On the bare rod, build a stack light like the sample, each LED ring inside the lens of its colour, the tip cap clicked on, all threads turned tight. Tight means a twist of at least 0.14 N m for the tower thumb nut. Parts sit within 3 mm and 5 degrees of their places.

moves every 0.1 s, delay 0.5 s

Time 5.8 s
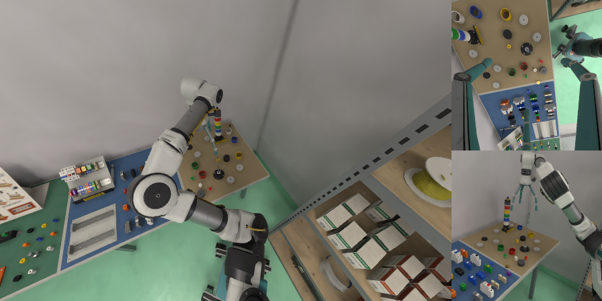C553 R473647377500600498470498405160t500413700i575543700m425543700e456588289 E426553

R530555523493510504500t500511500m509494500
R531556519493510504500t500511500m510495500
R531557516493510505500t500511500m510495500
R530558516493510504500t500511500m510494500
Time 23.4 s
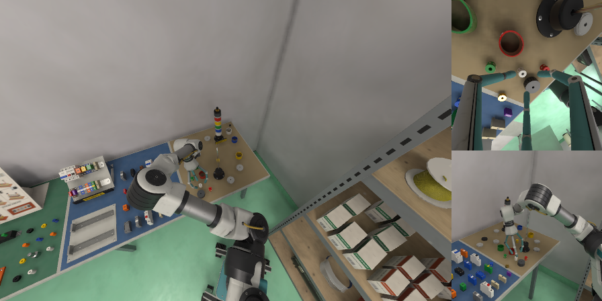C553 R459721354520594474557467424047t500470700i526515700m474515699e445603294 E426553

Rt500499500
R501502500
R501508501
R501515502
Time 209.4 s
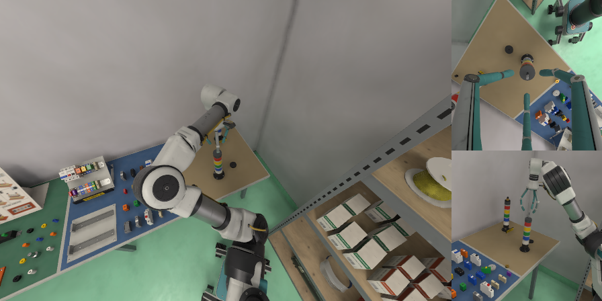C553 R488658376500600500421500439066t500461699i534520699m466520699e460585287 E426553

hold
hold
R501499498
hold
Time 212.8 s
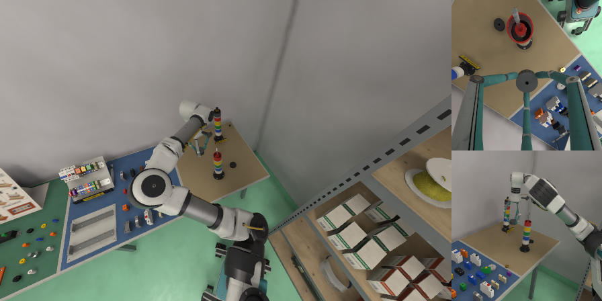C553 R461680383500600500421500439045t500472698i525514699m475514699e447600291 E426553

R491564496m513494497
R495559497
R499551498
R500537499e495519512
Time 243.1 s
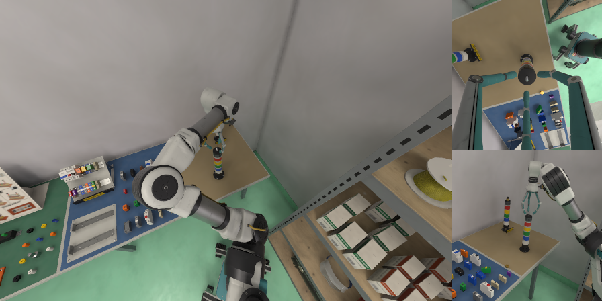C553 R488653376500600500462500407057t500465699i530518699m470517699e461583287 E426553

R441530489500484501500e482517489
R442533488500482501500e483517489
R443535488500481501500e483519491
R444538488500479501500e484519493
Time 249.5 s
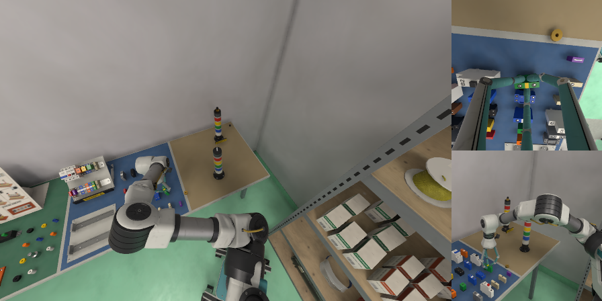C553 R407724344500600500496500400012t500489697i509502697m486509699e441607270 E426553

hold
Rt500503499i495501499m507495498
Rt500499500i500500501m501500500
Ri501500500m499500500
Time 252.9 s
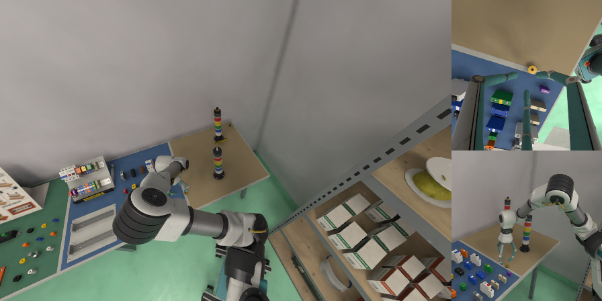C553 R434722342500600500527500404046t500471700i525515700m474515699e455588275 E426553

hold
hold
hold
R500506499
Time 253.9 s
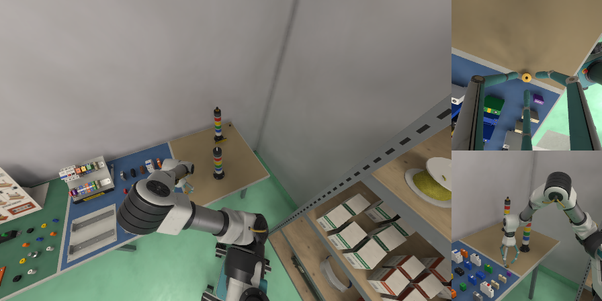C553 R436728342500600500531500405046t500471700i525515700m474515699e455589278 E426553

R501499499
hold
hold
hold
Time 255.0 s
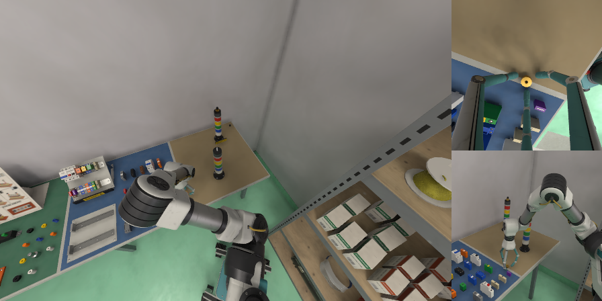C553 R437732342500600500531500405039t500475700i522513700m477513699e453590281 E426553

Rt500511495i486492494m514491494
R500492499t500511496i486492494
R501481499500498500500
R501465500500495500500
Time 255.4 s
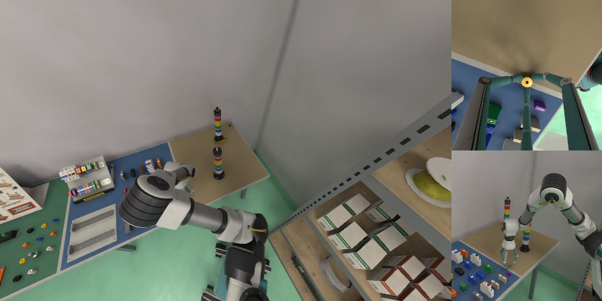C553 R437732342500600500531500405023t500484700i515509700m484510700e453590281 E426553

R503450501500490500500
R506440504500487500500m514492495
R511436506500483500500
R515437510500481500500
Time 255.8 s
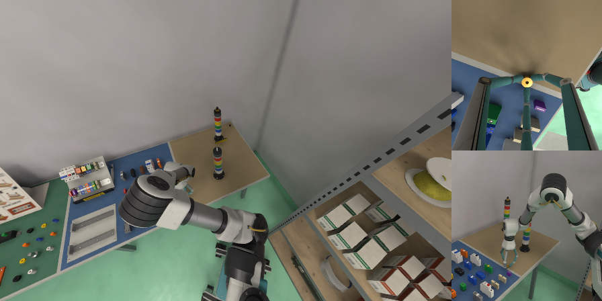C553 R437731342500600500531500405020t500485699i514509699m484509699e454589280 E426553

R519440513500479500500
R522445516500478499500
R525451518500478499500
R526455518500478499500
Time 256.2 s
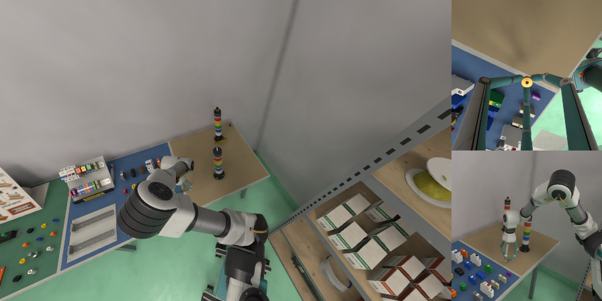C553 R438714343500600500542500409020t500485699i514509699m484509699e461582272 E426553

R526459518499478500500
R527461516500477500500e520488509
R528462515500477500500e510494503
R529463513500477499500e502499497
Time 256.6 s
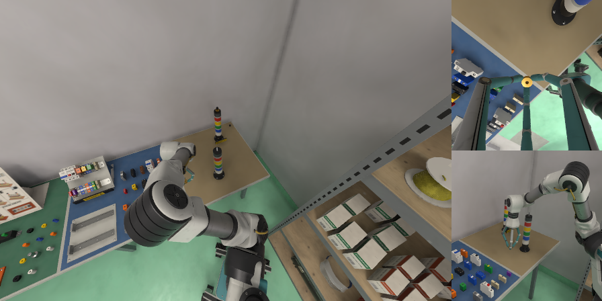C553 R444694348500600500563501423020t500485699i514509699m485509699e472575271 E426553

R530462512500477499500e499501497
R534461511500478499500e498502497
R538460510500478500500e495502496
R543459509500478500500e493503499
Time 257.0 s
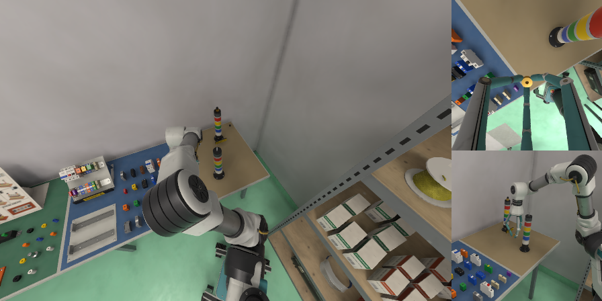C553 R454679355499600500584500445020t500485699i514509699m485509699e480570273 E426553

R547460512500478500500e492503505
R549467517500480499500e490505515
R548477524500482499500e487507527
R542487525500486499500e485508532
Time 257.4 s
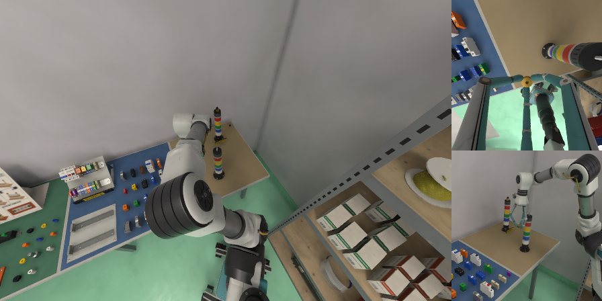C553 R466665360500600500595500470020t500485699i514509699m484509699e480570271 E426553

R533493522500489500500e485509531
R522497515500493500500e489507523
hold
hold
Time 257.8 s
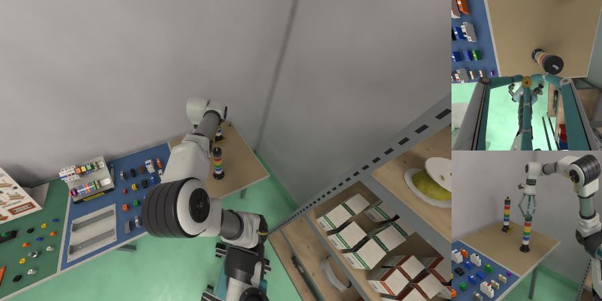C553 R479655365500600500600500491020t500485699i514509699m484509699e477571274 E426553

R501498498501500499500
R501498498
hold
hold
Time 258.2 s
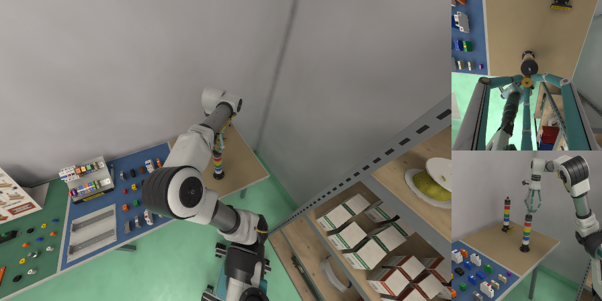C553 R490653372499600499600501504020t500485699i514509699m485509699e474573281 E426553

hold
R496500506e489508514
R491502512499500499500e481515522
R491505513e481515522
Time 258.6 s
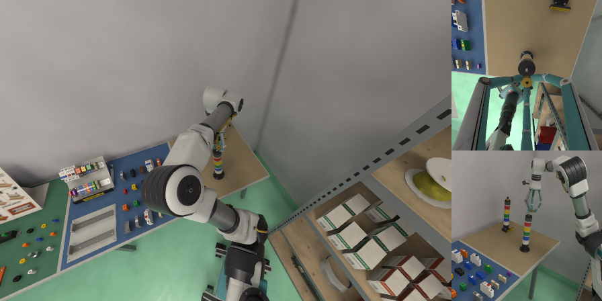C553 R490653372500600500600500504020t500485699i514509699m484509699e473573281 E426553

R494506507
R500505501
R502505498
R501509498
R500512498
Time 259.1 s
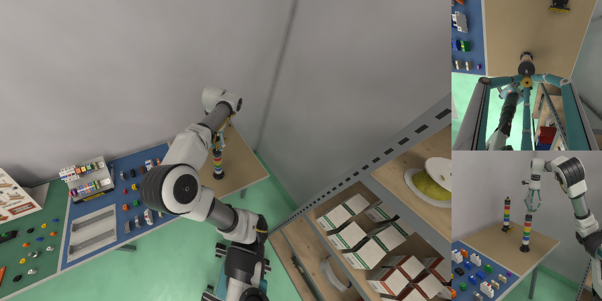C553 R488653375501600500600499504020t500485699i514509699m485509699e469577285 E426553

R501511498
R501508498t500509498i486493495
R501504498
hold
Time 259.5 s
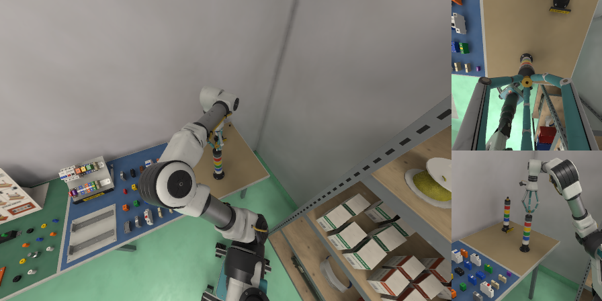C553 R488656376501600499600499504020t500485699i514509699m484509699e468578286 E426553

hold
R501500499500511500500
R501500499501524500500
R501500499501543500500
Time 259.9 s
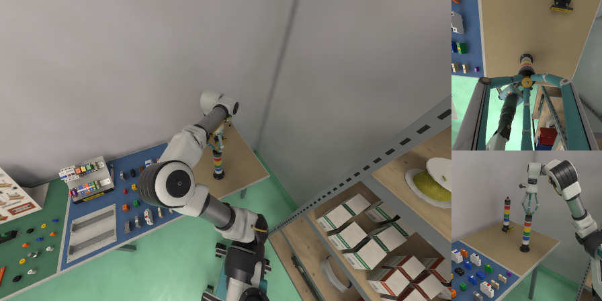C553 R488660376501600499600499504020t500484699i514509699m484509699e467578286 E426553

R501500499501556499500
R501500499501565499500
R501500499501569499500
R501500498501570500500
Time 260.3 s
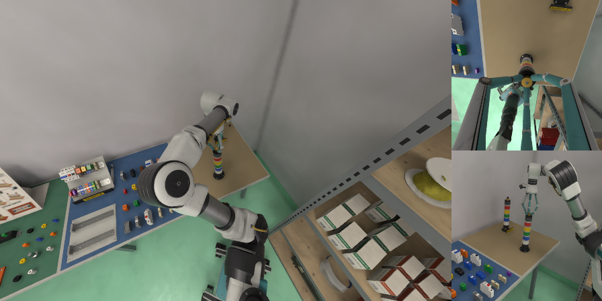C553 R488660376501600499600499493020t500484699i514508699m485509699e465580286 E426553

R501500498501570500500e474536518
R500500498501570500500
R500500499501570499500
R500500499501569499500
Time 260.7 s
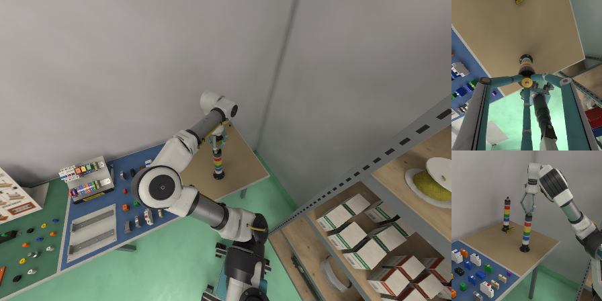C553 R488660376502600500564499423020t500485699i514508699m485509699e454590289 E426553

R500500499501569500500e488524514
R500500499501569500500e496510509
R500500499501570500500i484494495m511490496e500502505
R500500499501570500500e499504505
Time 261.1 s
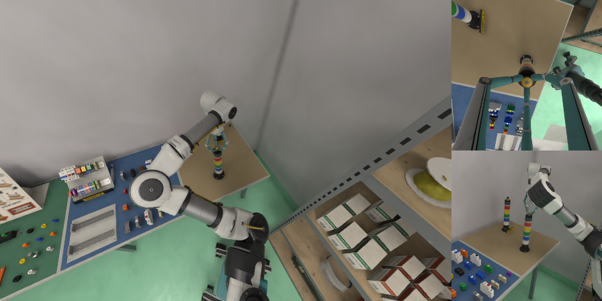C553 R488660376502600500486500401020t500485699i515508699m485509699e446602294 E426553

R499500499501569500500e500502504
R500500499501569500500e501500503
R500500499501569500500e499504505
R500500500501569500500e499504505
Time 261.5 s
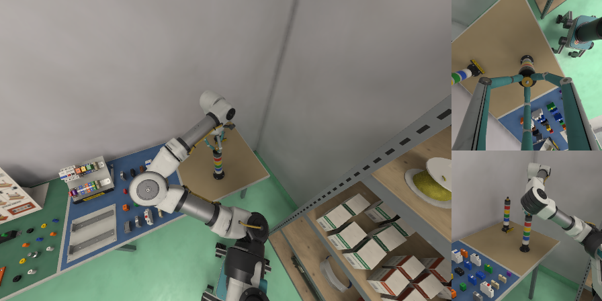C553 R488660376502600500424501435020t500484699i515508699m486509699e442608297 E426553

R500500500501569500500e499504505
R500500500501569500500e500503506
R500500500501570500500t500511496i485496495e500502504
R500500500501570499500e501500504
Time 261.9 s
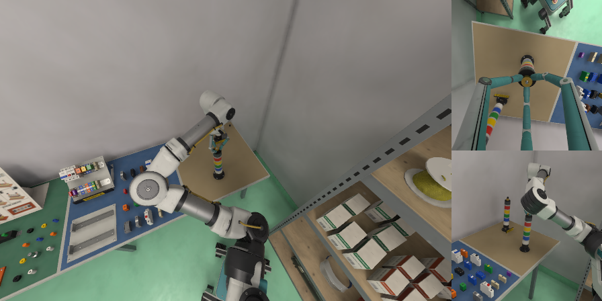C553 R488660376502600499401502512020t500484700i515508699m485508699e443608297 E426553

R500500500501568499500e501499502
R501500500501557500500e501499502
R501500499501544500500
R501500499501526500500e498505503
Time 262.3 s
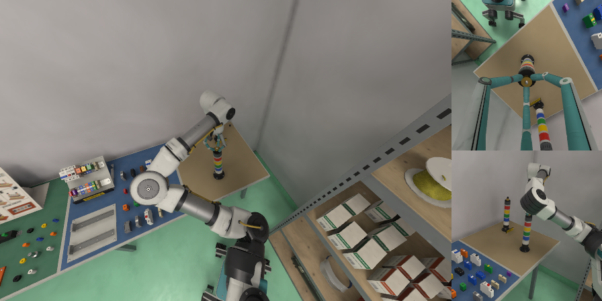C553 R488660376502600499451502587020t500483699i514508699m485507699e443609298 E426553

Ri487494496m513493495
hold
hold
hold
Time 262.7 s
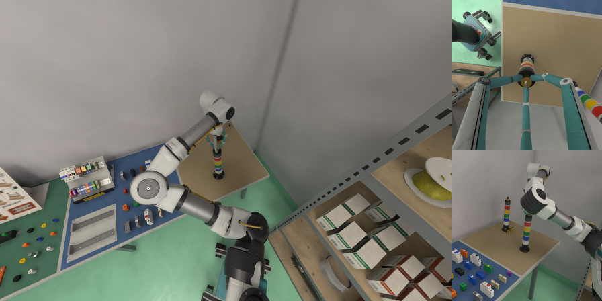C553 R488660376501600499513501599020t500484699i513509699m484507699e443608299 E426553

R501500500500499500500t500505499i494497498m507497498
R501500500500497500500t500501500i500500501m500500501
R501500500500491500500t500499500i501501500m499500500
R501500499500483500500t500499500i501501500m499501500
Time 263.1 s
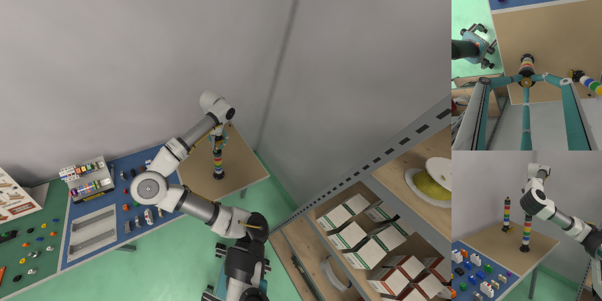C553 R488660376502600499519501598020t500484699i513508699m484507699e442609299 E426553

R501499499500465501500t500499499i502501499m499501499
R501498498499448501500t500498500i503501500m498502500e514474489
R501498498499436501500t500497500i503502500m497502500
R501498498499432500500t500497500m498501500e522465486
R501498499500432500500i502501500m499501500
R501498499500431501500i502501500m500501500e527465488
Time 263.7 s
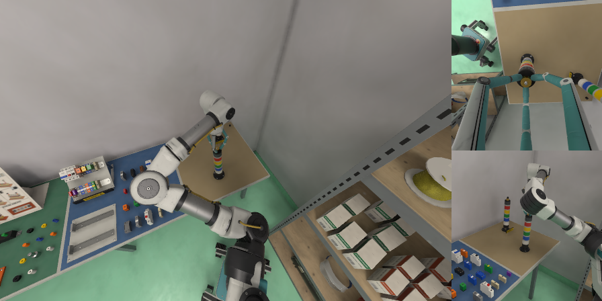C553 R488661376502600499507501600024t500481700i515509699m482508699e444607297 E426553

R501499498499431501500
R501499498499431501500m500501500e532467492
R500499498499432500500e534468493
R500498498499432500500
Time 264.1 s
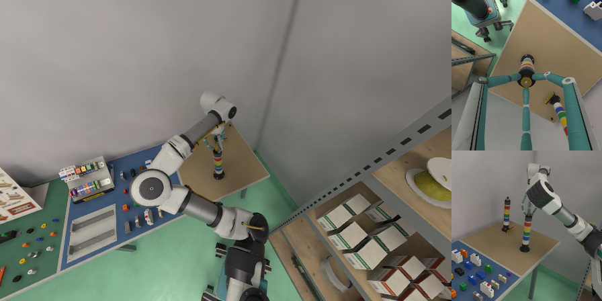C553 R488660376502600499430502571032t500477699i518511699m480510699e451595291 E426553

R501497498500431500500e530476498
R501498499499431501500e517487501
R500499499499431501500i501500500e510493503
R500499499499432501500e504498504
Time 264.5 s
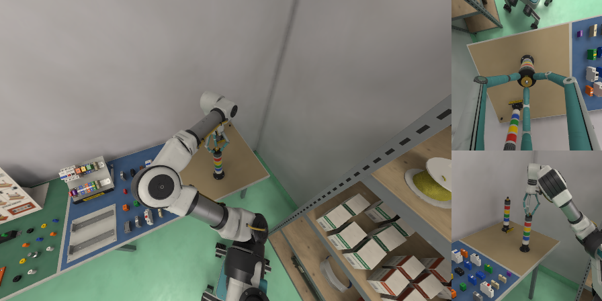C553 R488661376502600499400502497033t500477699i519512699m480511699e462583287 E426553

R500499498499431501500e501500504
R501498498499431501500e498502504
R501499498499431501500e497503504
R501499499499432500500e500501504
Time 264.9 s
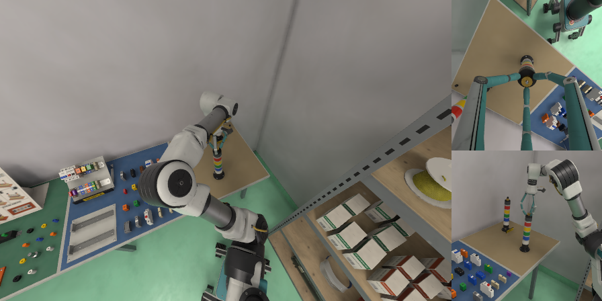C553 R488660376502600499427501431033t500477699i520512699m480511699e469577286 E426553

R501499499499431500500e502499504
R501498499499431501500e501499504
R501498498499431501500e499501505
R501499498499432501500e497502505
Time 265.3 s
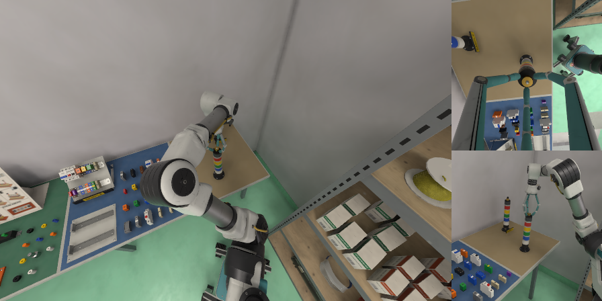C553 R488660376502600499501499400034t500477699i520512699m480511699e469576286 E426553

R501499498499431501500e500501504
R501498499499434501500e501500505
R502498498500447502500e501500504
R503498498501464502500
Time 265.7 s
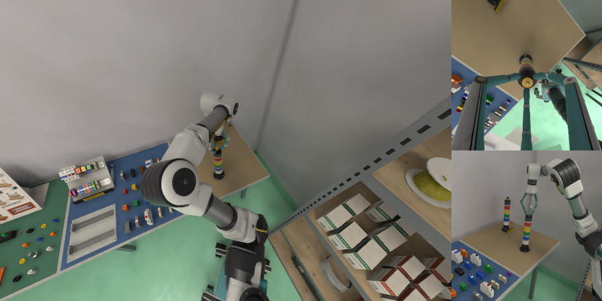C553 R488660376502600499574498433034t500477699i520512699m480511699e470576286 E426553

R503498498501481502500
hold
R501499499
hold
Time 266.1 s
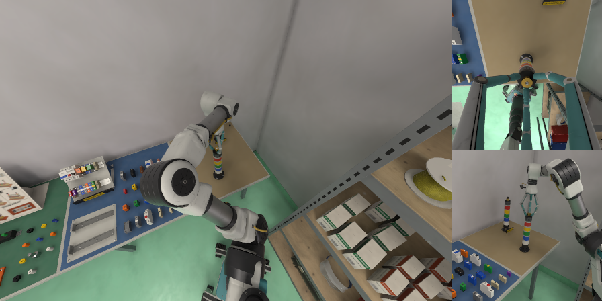C553 R488660376501600499600499507034t500477699i520512699m480511699e470576286 E426553

hold
R501498498500502500500t500502500i499499500m502499500
R501498498500503500500t500504500i494496500m504498500
R501498499500504500500t500504500i492495500
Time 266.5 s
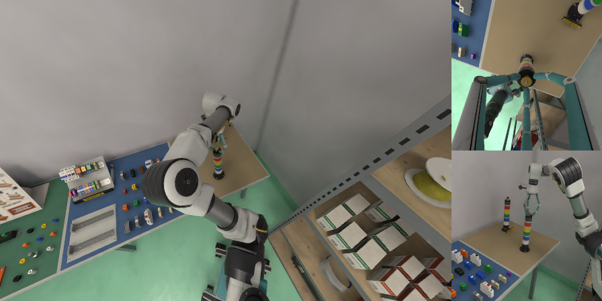C553 R488660376499600500595501531034t500477699i520512699m480511699e471575285 E426553

R501499499500505500500t500504500i497498500m504498500
R501499499500508500500t500504500m504498500
R501499498500514500500t500501500i499500500m501500500
R501499498500524500500t500504498i493496498m505497498
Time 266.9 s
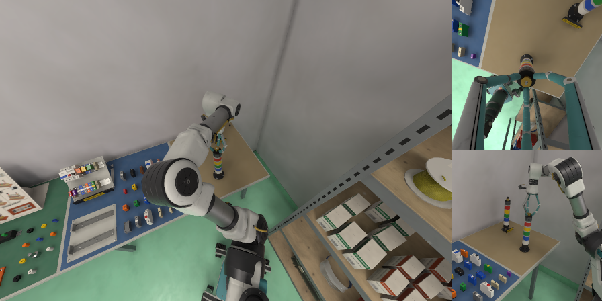C553 R488660376499600500595501530032t500478699i520511699m481511699e471575285 E426553

R501499499500534500500t500508497i488493496m510493496
R501499499500547500500t500509497i488494496
R500499499500557500500t500507498i491496497m507494497
R501499498500563500500
